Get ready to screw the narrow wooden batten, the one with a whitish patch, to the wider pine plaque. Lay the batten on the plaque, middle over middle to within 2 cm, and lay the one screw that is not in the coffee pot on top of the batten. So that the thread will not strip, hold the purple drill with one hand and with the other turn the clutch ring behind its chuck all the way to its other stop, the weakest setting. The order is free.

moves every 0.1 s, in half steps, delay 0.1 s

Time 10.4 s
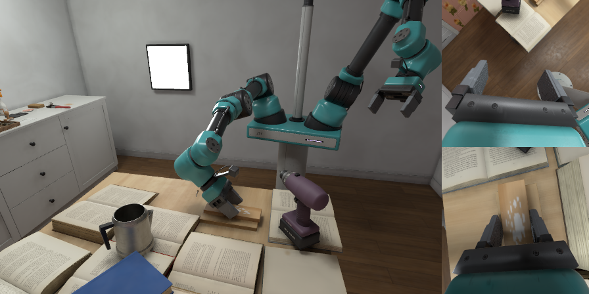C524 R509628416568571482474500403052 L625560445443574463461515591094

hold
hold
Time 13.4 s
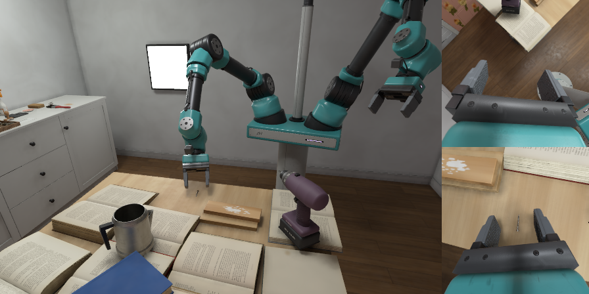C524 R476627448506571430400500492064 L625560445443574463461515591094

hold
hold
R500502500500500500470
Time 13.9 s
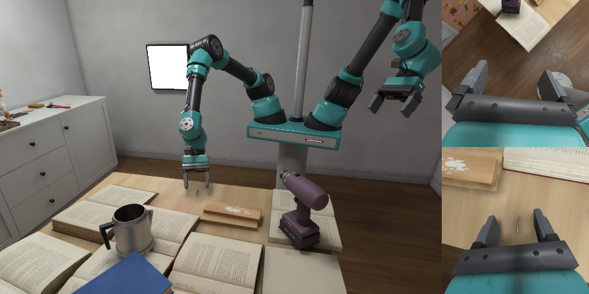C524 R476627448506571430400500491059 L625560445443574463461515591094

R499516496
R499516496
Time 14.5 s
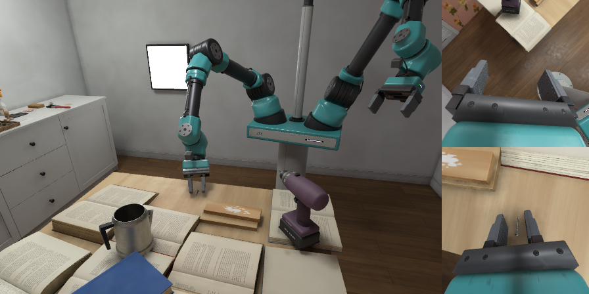C524 R476632447506571430400500491033 L625560445443574463461515591094

hold
hold
R502502499500500500467
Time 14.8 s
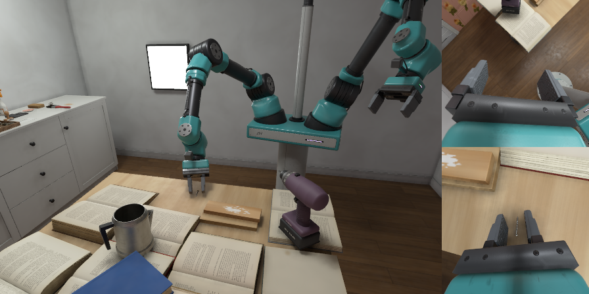C524 R476632447506571430400500492033 L625560445443574463461515591094

hold
hold
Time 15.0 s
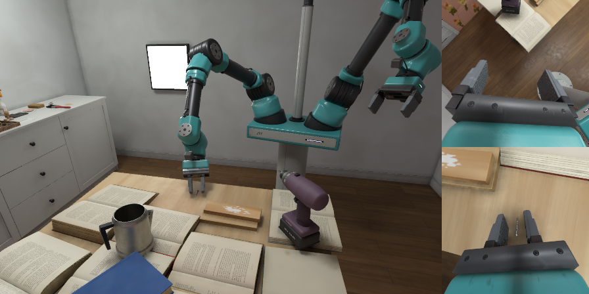C524 R476632447506571430400500492027 L625560445443574463461515591094

hold
hold
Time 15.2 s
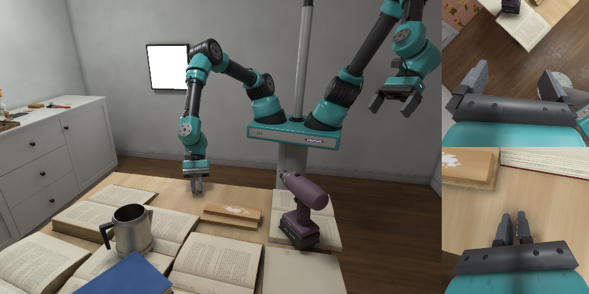C524 R476632447506571430400500492009 L625560445443574463461515591094

hold
hold
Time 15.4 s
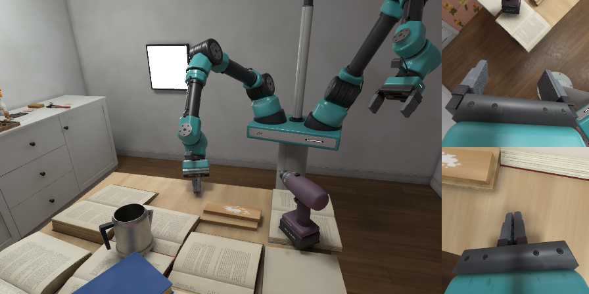C524 R476632447506571430400500492002 L625560445443574463461515591094

hold
R500492500
R500478500
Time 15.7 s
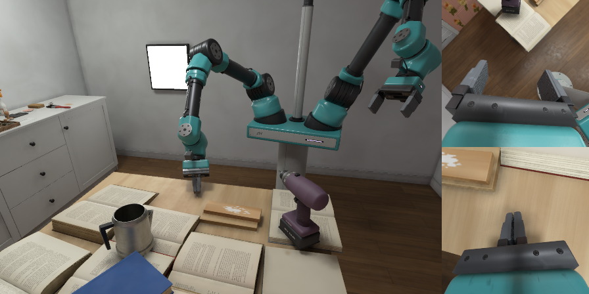C524 R476632447506571430400500492002 L625560445443574463461515591094

R500462497
R505452494500498500500
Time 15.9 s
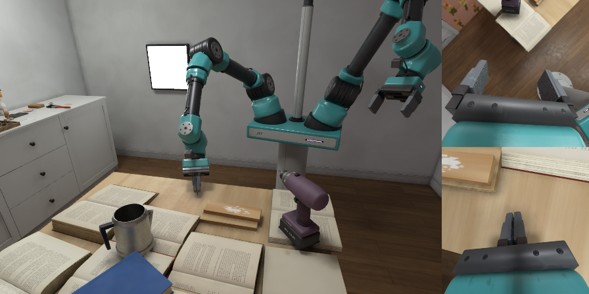C524 R476630447506571430400500491002 L625560445443574463461515591094

R519456476497492500500
R532464456496484498500
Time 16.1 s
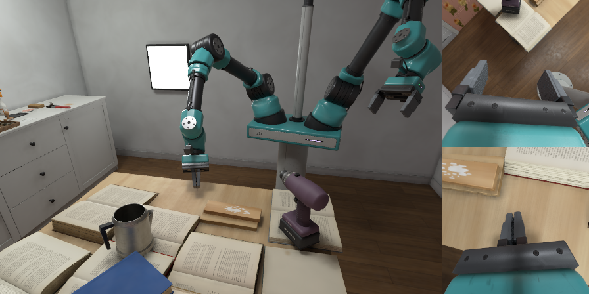C524 R476625446507571430400500491002 L625560445443574463461515591094

R547482440496476498500
R561490429497470500500
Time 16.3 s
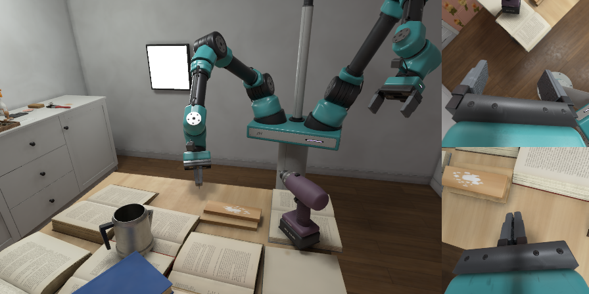C524 R479621441511570429401501485002 L625560445443574463461515591094

R572496423497466500500
R576498428498464501500
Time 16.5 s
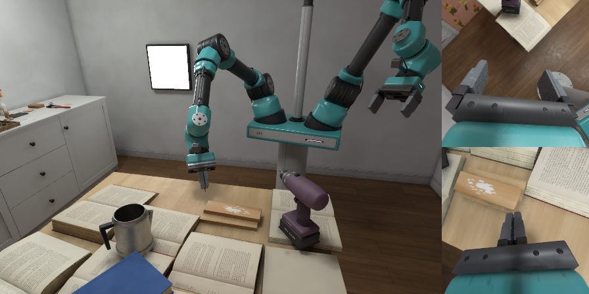C524 R486620434519569430403501474002 L625560445443574463461515591094

R576502435501464502500
R574502442502466503500
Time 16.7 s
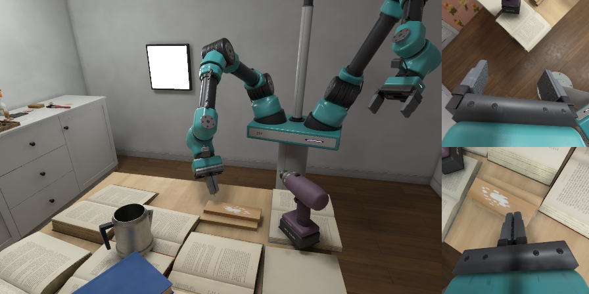C524 R494619426529569433408501461002 L625560445443574463461515591094

R559502458502474503500
R538500474501484502500
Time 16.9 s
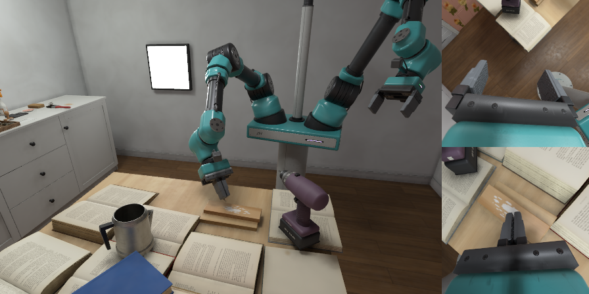C524 R502620419536570438414500449002 L625560445443574463461515591094

R519500488500492500500
hold
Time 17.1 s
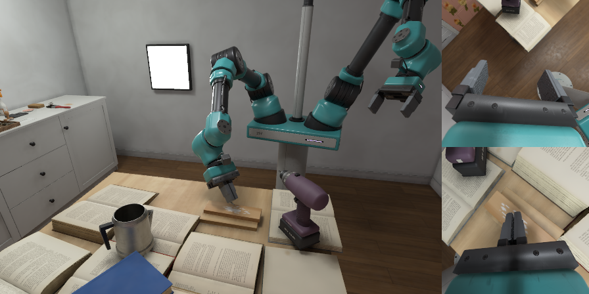C524 R507620416540571441417500444002 L625560445443574463461515591094

hold
hold
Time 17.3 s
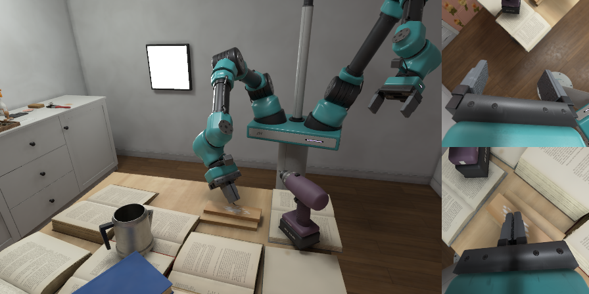C524 R508620416541570442418500443002 L625560445443574463461515591094

R500504500
R499508498
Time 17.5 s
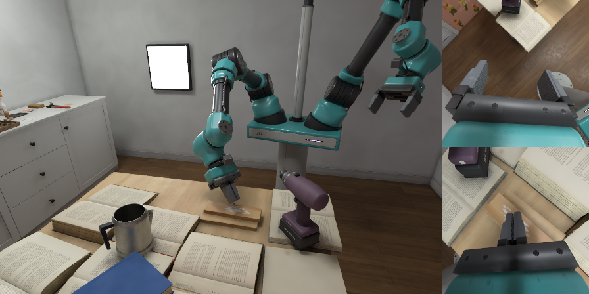C524 R508620416541570442418500443002 L625560445443574463461515591094

R499514498
R499516498
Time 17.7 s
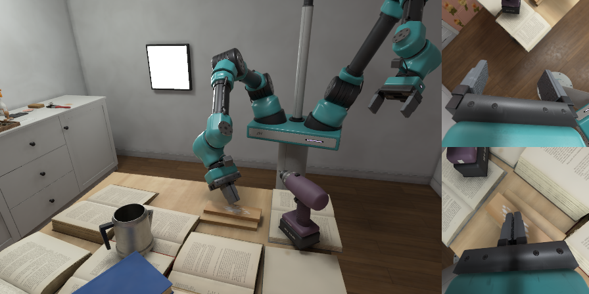C524 R508621416541570442418500443002 L625560445443574463461515591094

R499516498
R499512498
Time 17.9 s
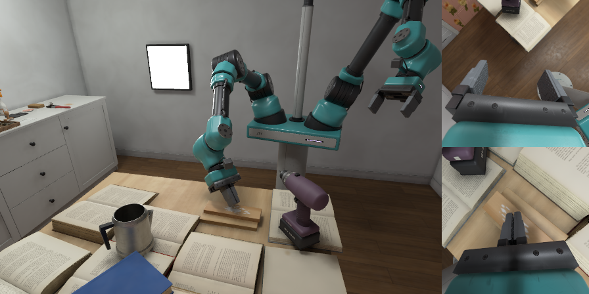C524 R508623416541570442418500443002 L625560445443574463461515591094

R500508500
R500506500
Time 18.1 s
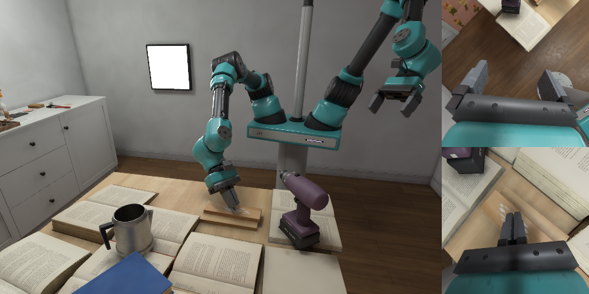C524 R508624415541570442418500443002 L625560445443574463461515591094

hold
hold
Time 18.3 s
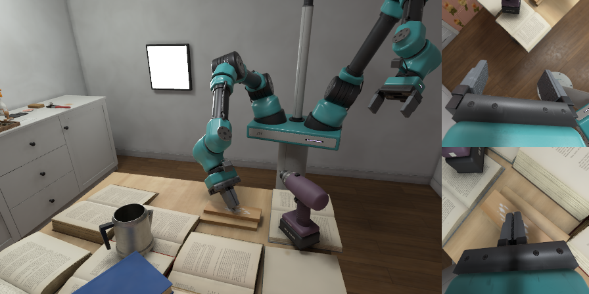C524 R507625415541570442418500443002 L625560445443574463461515591094

hold
hold
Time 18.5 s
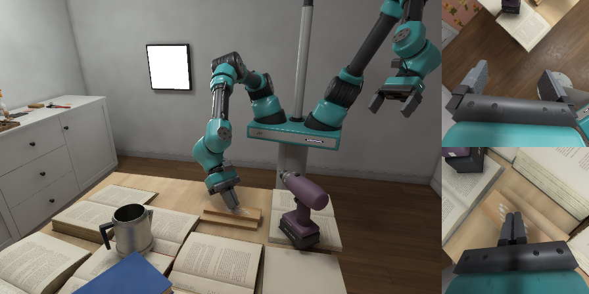C524 R507625415541570442418500443002 L625560445443574463461515591094

R500500500500500500512
hold
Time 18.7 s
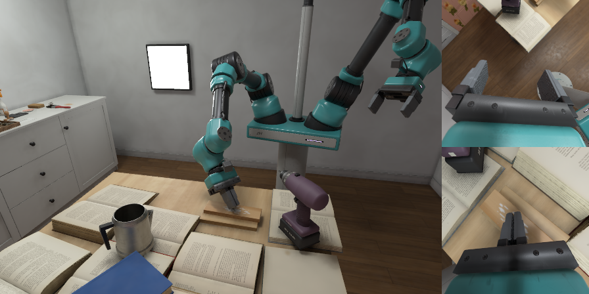C524 R507625415541570442418500443002 L625560445443574463461515591094

hold
hold
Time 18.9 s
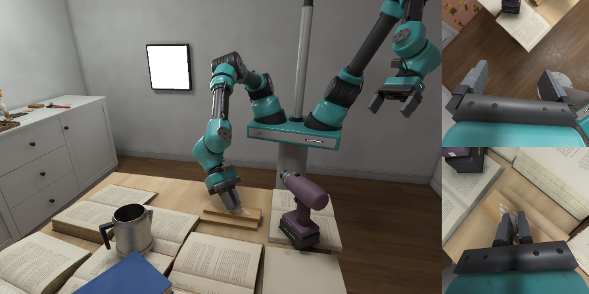C524 R507625415541570442418500443014 L625560445443574463461515591094

hold
hold
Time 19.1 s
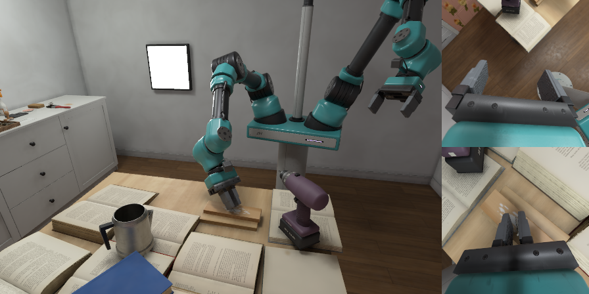C524 R507625415541570442418500443014 L625560445443574463461515591094

R501494502500500500540 L492500486496506498492
R501486502500500500540 L480502467491514494500
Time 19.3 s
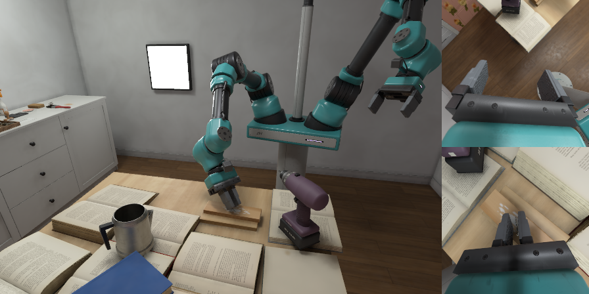C524 R507625416541570442418500443014 L625560445443574463461516591094

R499472506502498499540 L464504445484524489500
R502462513500498497540 L453506430480532487500
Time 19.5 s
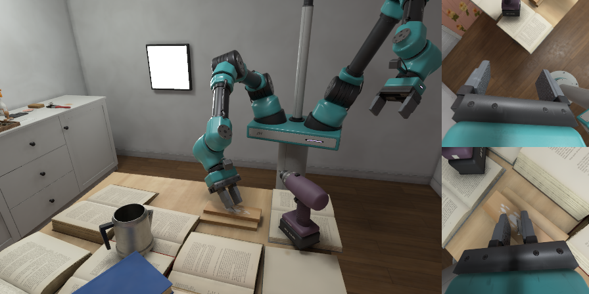C524 R508623416541570442418500442027 L622560440443574464468521593086

R518466521497494492540 L444510422478536487500
R542478529492488486532 L440514420476538485500
